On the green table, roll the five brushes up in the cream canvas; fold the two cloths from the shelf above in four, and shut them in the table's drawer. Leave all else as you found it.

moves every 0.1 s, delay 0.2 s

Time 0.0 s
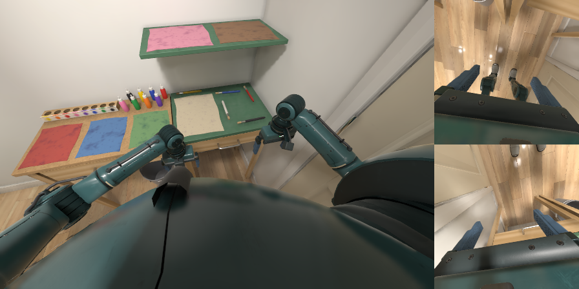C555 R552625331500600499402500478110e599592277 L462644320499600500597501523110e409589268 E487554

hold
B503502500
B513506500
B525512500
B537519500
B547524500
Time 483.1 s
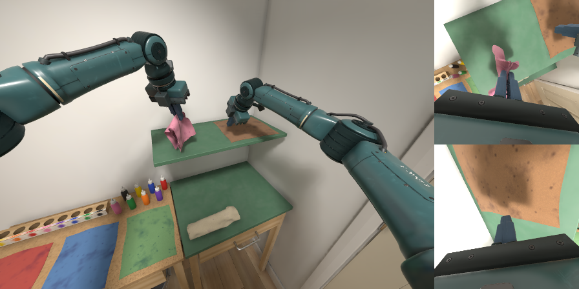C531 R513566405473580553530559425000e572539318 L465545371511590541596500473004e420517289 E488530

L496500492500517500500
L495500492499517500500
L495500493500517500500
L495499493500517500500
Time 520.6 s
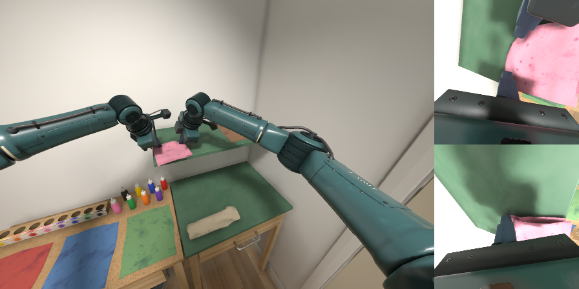C530 R462574379458581540531554422000e549547321 L441573373503582558532554422000e395535281 E488530

R503508494 L501505497
R502508495 L501505498
R502508497
hold
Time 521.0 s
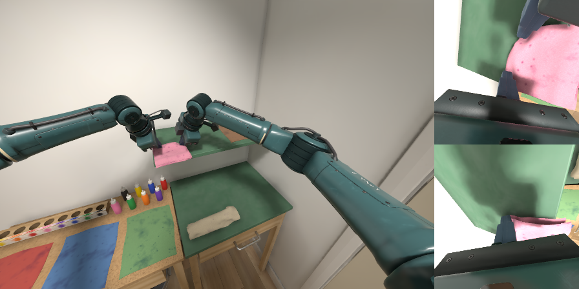C530 R463574376457581540531555422000e551548321 L442573371503582558532554422000e395534281 E488530

hold
R500508500
L500505500
R501505500 L500503500
R502501499 L500499499
R503495499 L501493498499501501500
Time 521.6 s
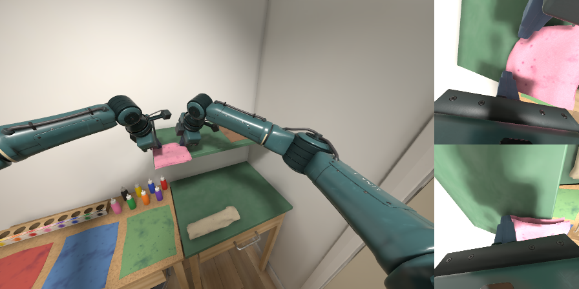C530 R464574375458581540531555422000e552548321 L442573371503582557533553422000e395534281 E488530

R504489499499499499500 L501488497500501501500
R506484499500499499500 L503485495
R510485501 L504486493502500501510
R516489505501501499500 L507490491505500502507
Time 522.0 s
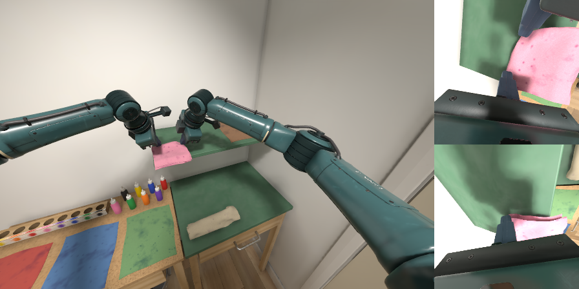C531 R465570375458582539532553422000e553546320 L443569369503582557531553422000e395532280 E488530

R523493509501501498500 L511493489506500502509
R527494511502501498500 L513496487507500503500
R528494511502502499500 L514496487507500503505
R529495511502502499500 L514496487507500503500
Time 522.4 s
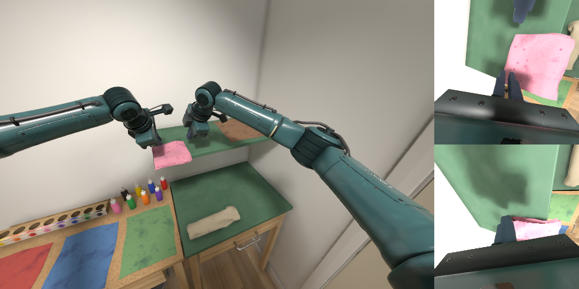C531 R473567377460583540533554422000e557544320 L446566366501578562530559425008e393531279 E488530

R529496512502501499500 L514495487508500503504
R529496512502501498500 L514496486508500503500
R529495512502502498500 L514496486507500503503e502493500
R528495512502502498500 L514496486507500503500
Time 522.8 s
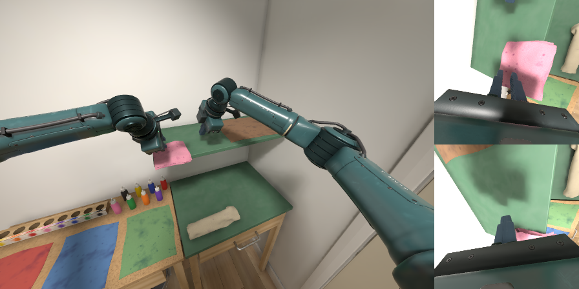C531 R486565382463582544532556423000e566544319 L453564359497569572527570434017e392530278 E488530

R527495511 L514496487507500503500
R521496509501501499500 L511497490505500502500
R515497506501501499500e510496497 L507498493503500502500
R507499503 L503499496502500501500
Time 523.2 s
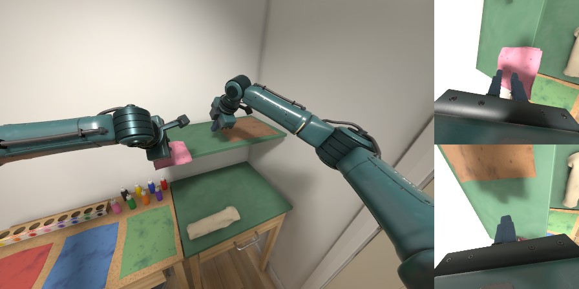C531 R497563387465582546531557424000e572544318 L458562354495562578524577441020e394528278 E488530

L501500499501500500503
hold
hold
hold
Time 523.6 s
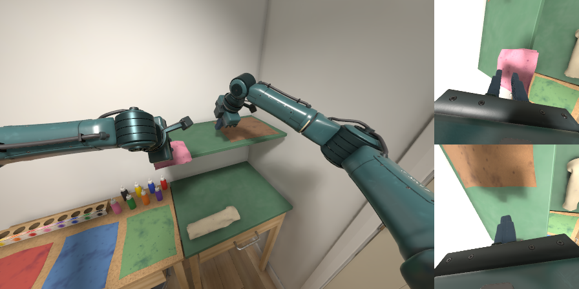C531 R499562388466582547531557424000e573543318 L459562353494560580523578442023e394527278 E488530

hold
B501502500
B504509500
B507518500
B510524500
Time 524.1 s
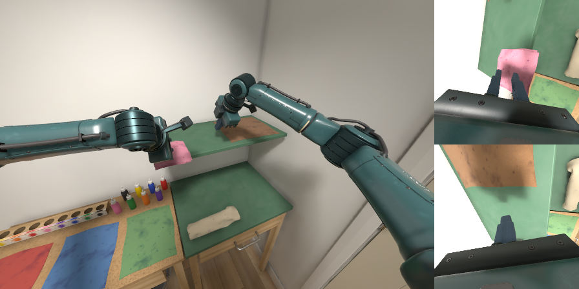C530 R499562388466581547531557424000e573543318 L459561353494560579523578442023e394527279 E488530

B510526500
B509523500
B507517500
hold
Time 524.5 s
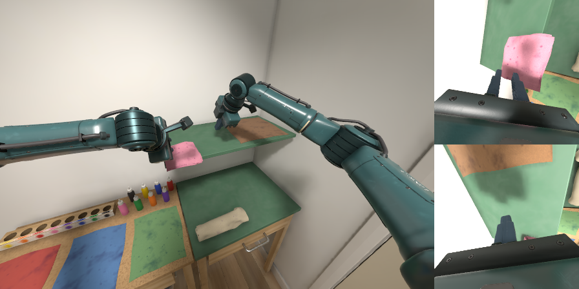C531 R499562388466582547532557424000e575543318 L459562353494561579523578442023e396527278 E488530

hold
hold
hold
hold
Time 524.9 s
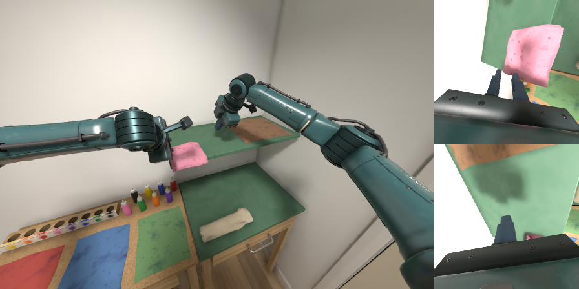C531 R499562388466582547531557424000e573543318 L459562353494560579523578442023e394527278 E488530

hold
hold
hold
R504500502 L504500498501500501500
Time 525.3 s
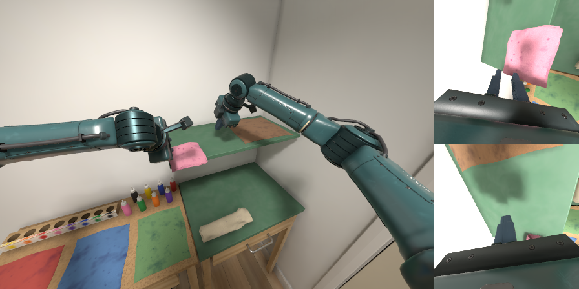C531 R499562388466582547531557424000e573543318 L459562353494560579523578442023e394527278 E488530

R508501505 L508501495503500501505
R514502509501501499500 L514501492505499502500
R519503511 L518502490506499503506
R521503512501501499500 L521501488507499504500
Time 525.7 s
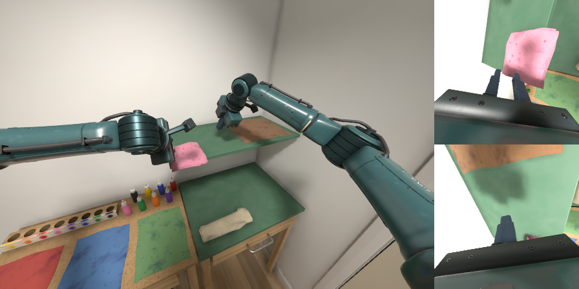C531 R501562389466582547531557424000e574543318 L462562351493558581522580445028e395527279 E488530

R521503512501501499500 L521501488507499504504
R521503512501501499500 L521501488507498504500
R521503513501501499500 L520502489507499503503
R521503513501501499500 L519503491506499503500
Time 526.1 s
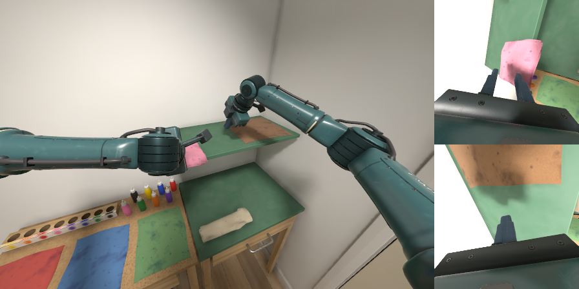C531 R511564395469581549531557424000e578544317 L471562346488548587518587454036e405527285 E488530

R521503513501501499500 L518503492505499503500
R520503512501501499500 L516503494505500502500
R519504511501502499500 L515504496505500502503
R514506508 L513504497504500502500
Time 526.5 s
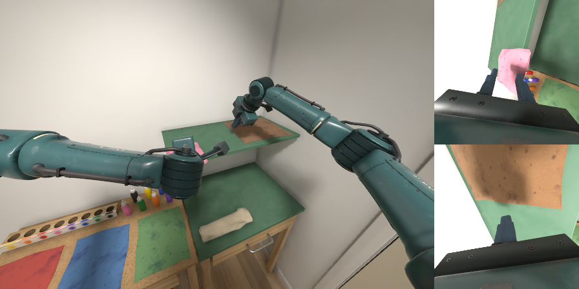C531 R519565399470581550531558425000e580544316 L478563343486541590516591461039e411527289 E488530

R510508506501501500500 L514504497504500502500e518499506
R506510504 L514504497504500502500
R503510502501500499500 L514504497505500502503
R502510502 L513504497504500501500
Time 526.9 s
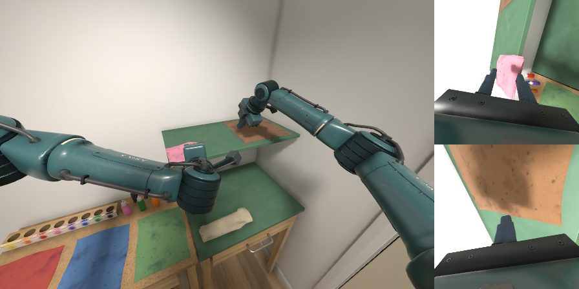C531 R525568403472581552530559425000e581545316 L484565341485535593513594467042e419528292 E488530

R502510502 L513504497504500501500
R503509501500501499500 L511503498503500501500
R502506501 L507502499502500501500
L503501499501500501500
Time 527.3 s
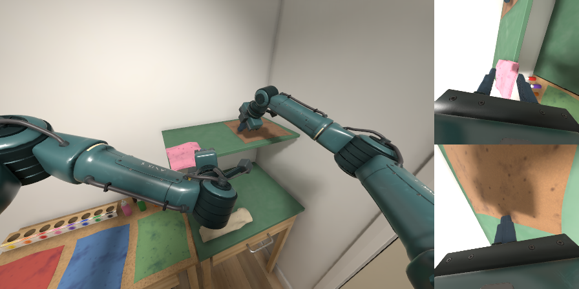C531 R526572404473581552531559425000e582548315 L490567340484528595511596473045e428529294 E488530

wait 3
R500500500
R500501501
R499502501
R499502501
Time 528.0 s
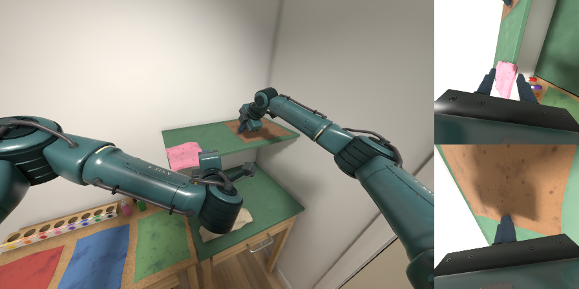C531 R526573404473581552531559425000e582548315 L491567340484527595510596474045e429529295 E488530

R499502501
hold
R500502501
R500502501
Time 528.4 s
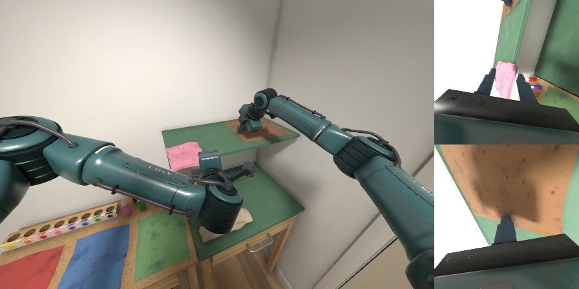C531 R526574404473581553530559425000e582548315 L491567340484527595510596474045e429529295 E488530

R499502501
R499502501
R498502500
R495503498
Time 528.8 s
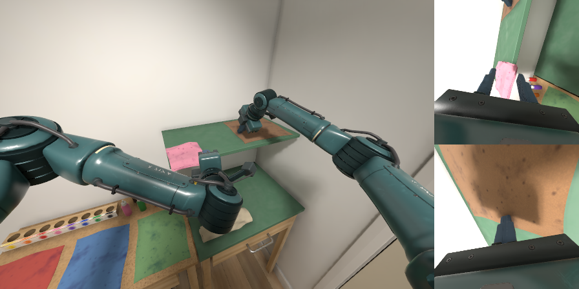C531 R525574405473581553530559425000e581549315 L491567340484527595510596474045e429529295 E488530

R492503496
R491503494
R490503492
R490504492
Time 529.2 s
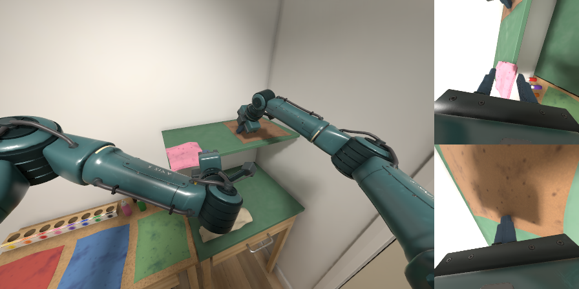C531 R524574404473580553530559425000e581549316 L491567340484527595510596474045e429529295 E488530

R489504492
R487505491
R486505490
R486505490
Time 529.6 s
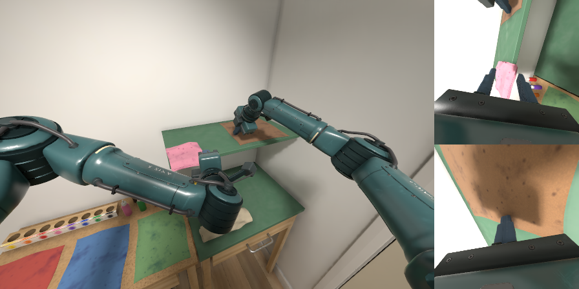C530 R520574401473580553530559425000e581549316 L491567340484527595510596474045e429529295 E488530

R486505489
R485506489
R485506489
R485506489
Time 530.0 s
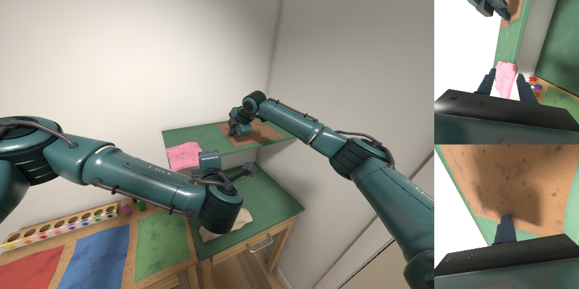C530 R514574397473580553530560426000e580550316 L491567340484527595510596474045e429529295 E488530

R485506488
R485506488
R485507489
R485507489
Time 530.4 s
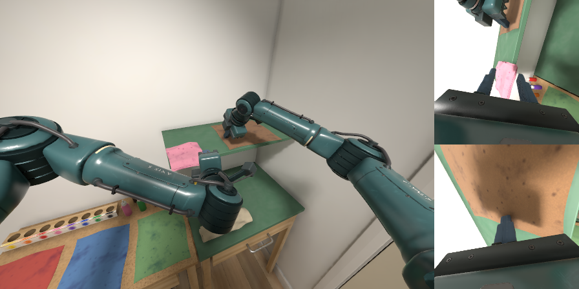C530 R508574392473580554530560426000e579550316 L491567340484527595510596474045e429529295 E488530

R485507489
R486507489
R486507490
R487507490
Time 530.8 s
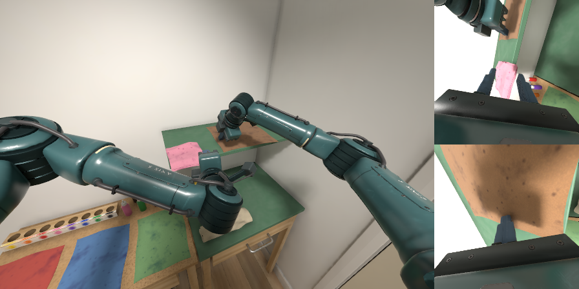C530 R502574388473580554530560426000e577550317 L491567340484527595510596474045e429529295 E488530

R488507491
R489507491
R490507492
R491506493
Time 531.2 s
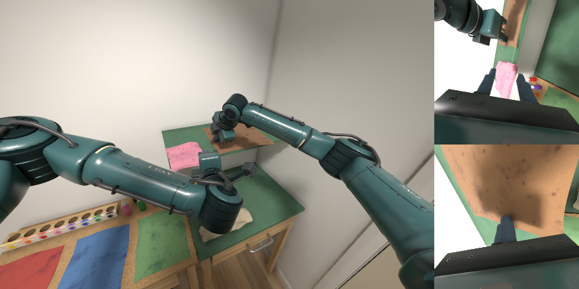C530 R497574384473580554530560426000e574551318 L491567340484527595510596474045e429529295 E488530

R494506495
hold
hold
hold
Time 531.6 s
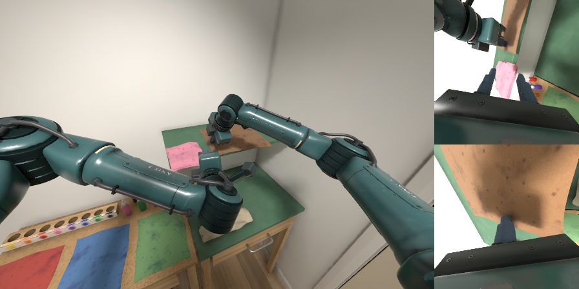C530 R494574381473580554530560426000e573551318 L491567340484527595510596474045e429529295 E488530

R499506498
R501506495
R502506494
R503507494
R503507495
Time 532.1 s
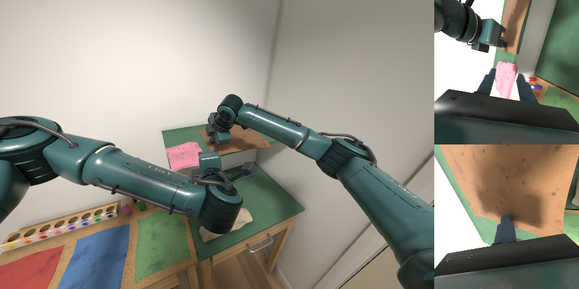C530 R494574380473580554530560426000e573551318 L491567340484527595510596474045e429529295 E488530

R502507497498500500500
hold
hold
hold
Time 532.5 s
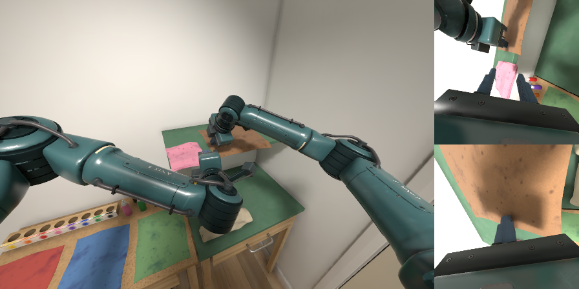C530 R495574378473580554530560426000e575551318 L491567340484527595510596474045e429529295 E488530

R502504500
R503500499499500500510 L501501502
R506493499500500500508 L501501503
R508486499500500500510 L502502503501500500500
R511483499501500501500 L502502502
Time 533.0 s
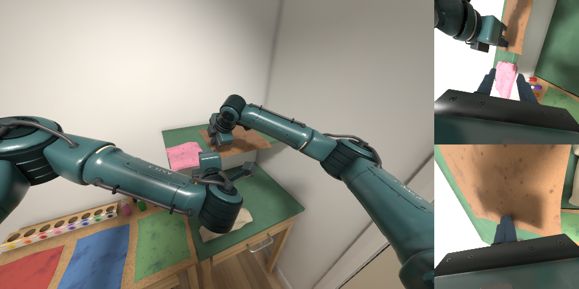C531 R495574378472580553530560426004e575551317 L491567340484527595510596474045e429529295 E488530

R514484498503500501506 L502501502
R521489498505500502500 L502501503
R527493499506500503506 L502501503
R531496498506500503500 L502502502501500500500
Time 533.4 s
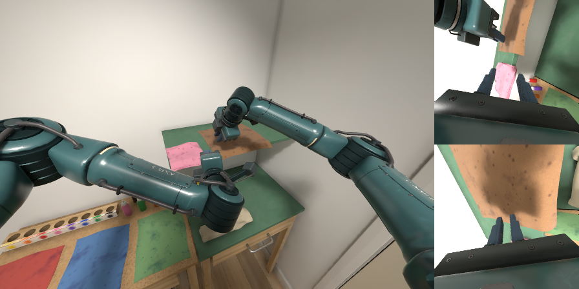C531 R501567377472578556530562428016e579549316 L492567341484526595510596475045e430530295 E488530

R532496498507499503506 L502502502
R532496498507499503500 L503503502
R531496498507500503505 L504503503501500501500
R531497498507500504500 L505504504
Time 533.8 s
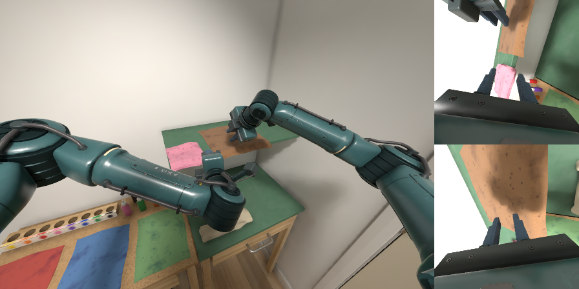C531 R514565376468571563527570434028e592551310 L493568342484525595510597476045e431531295 E488530

R531498497507499504504 L505505504501501500500
R529501496508499504500 L506505503502501500500
R527504495509499504503 L506505503
R527506495510499504500 L506505503501501501500
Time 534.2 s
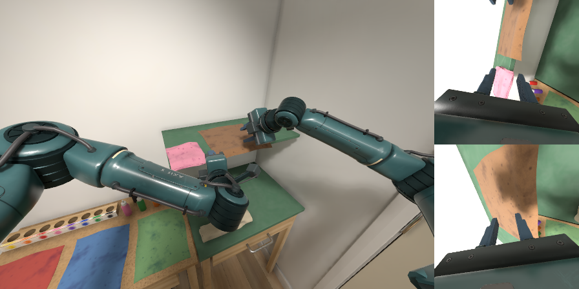C531 R527564375464562570523578442037e606553300 L495570344484524596509597478045e433532296 E488530

R527506494510499504503 L505505504501501500500
R526507494510499505500 L505505504502500500500
R526508494510499505503 L506506503
R526508494510499505500 L506505503501501501500
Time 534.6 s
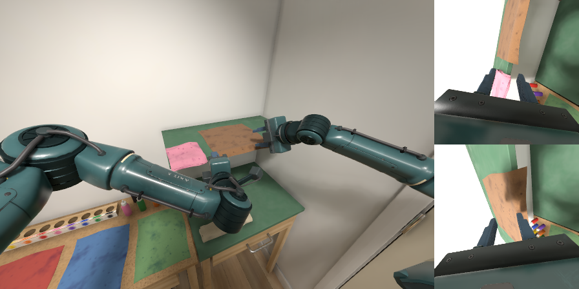C531 R538566373459549577519587455043e617554287 L497572345485522597509598480045e435533296 E488530

R525508494510499504500 L506505503501501501500
R522510496509499504500 L505505503502501500500
R518513497509498504500 L505505504
R514515498507498504500 L505504504501501501500
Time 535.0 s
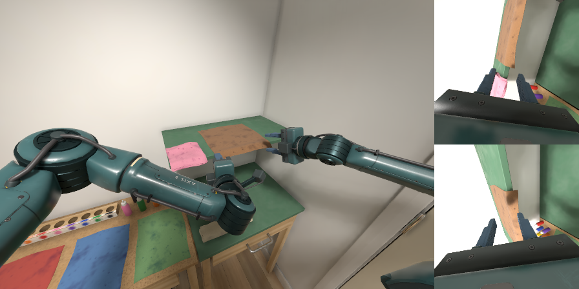C531 R549570371455534583513594468046e625551273 L500574346486519597508598482045e438535297 E488530

R510515499506498503500 L504504503e507498500
R508513500506499503500 L504504502501500500500e507498500
R507511499505499502500 L503503502e505501500
R505508499503499501500 L502502501e503502500
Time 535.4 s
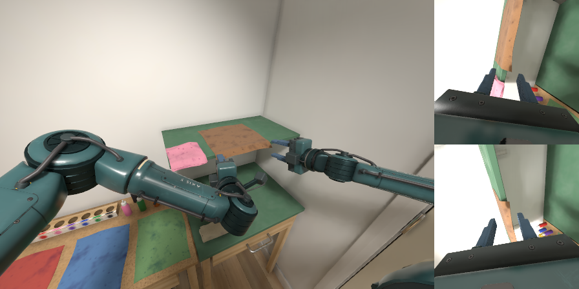C531 R554576370452523585509597479046e628549266 L502576348486518597507598483045e440536297 E488530

Le501501500
hold
R500500500
hold
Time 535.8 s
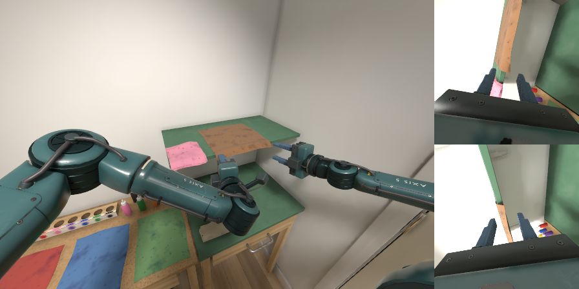C531 R556578369451519585507598482046e628549265 L503576348486517598507598484045e442536297 E488530

hold
R502500504500500501500 L500501502
R503499507501500501500 L499503505501501501500
R502498511 L498504509
R500498514 L498503512
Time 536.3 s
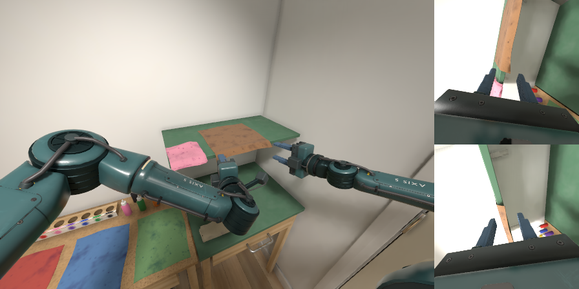C531 R557578371451518585507598483046e628550266 L502577349487517598507599484045e442536297 E488530

R497498515 L498502514
R494499514 L497501515
R492500513 L497500515
R493500513 L497500515
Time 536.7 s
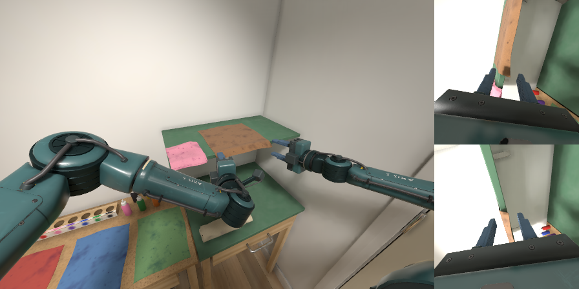C531 R556577376450518585507598483046e627552269 L502578354487516598506599484045e441537297 E488530

R494500511 L498500512
R496500508 L499500508
L499500504
hold
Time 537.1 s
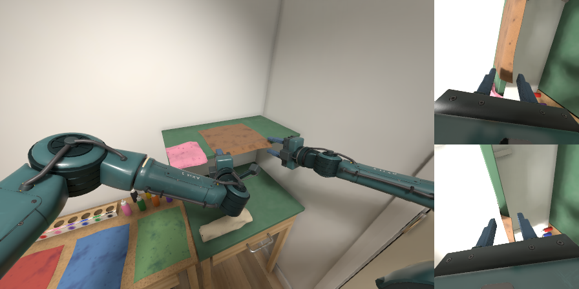C531 R553577381450518585507598483046e624555274 L501578359487516598506599484045e440537297 E488530

R500500500
hold
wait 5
R500499500501500501500 L500499500
R500498500501500501493 L500499500499500500493
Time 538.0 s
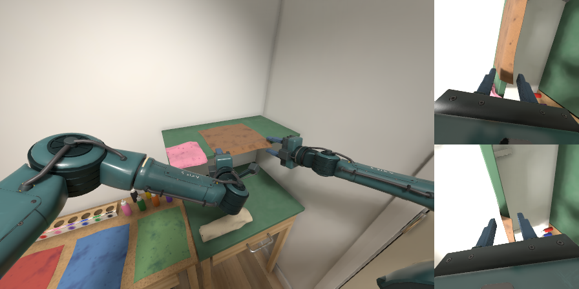C531 R553577382450518585507598483046e624555275 L500578360487516598506599484045e440538297 E488530

R501498500 L500499499
R501497500500500500492 L500498499500500499487
R500498499 L501498499
R500498499500500500493 L501498499500500500494
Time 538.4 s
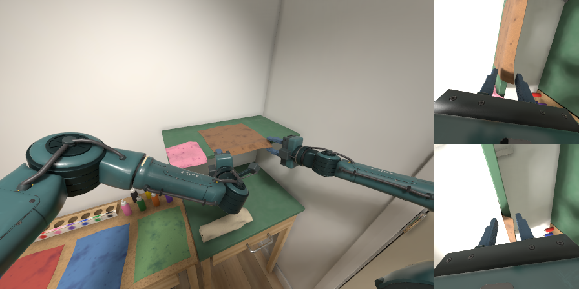C531 R553577382450517585506599484034e624555275 L500577360487517598506598484034e440537297 E488530

R500498499 L501498499
R500498499500500500493 L500497499500500500493
R500498499 L500497500
R500498500500500500493 L500498500500500500491
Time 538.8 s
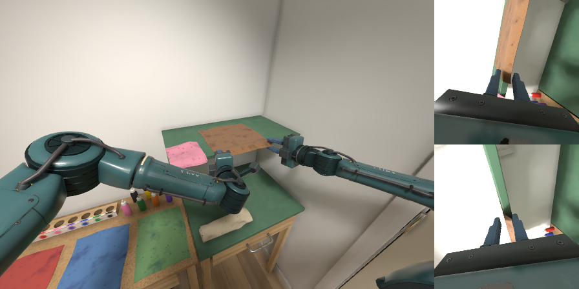C531 R553576381450517585506599484018e624555274 L501576359487517598506598484019e440537297 E488530

R500498500 L500498500
R500498500500500500496 L500498500500500500496
L500497500
R500498500500500500495 L500499500499500500495
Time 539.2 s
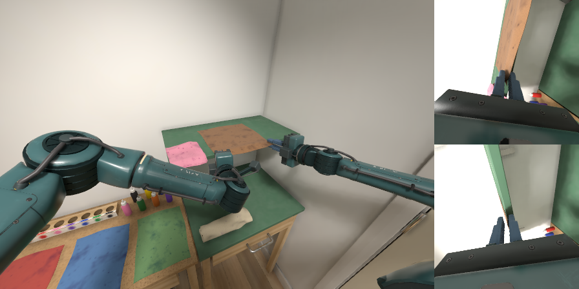C531 R553575381450517585506599484004e624554274 L501575360487517598507599484003e440536297 E488530

L500499500
R500498500 L500499500
hold
hold
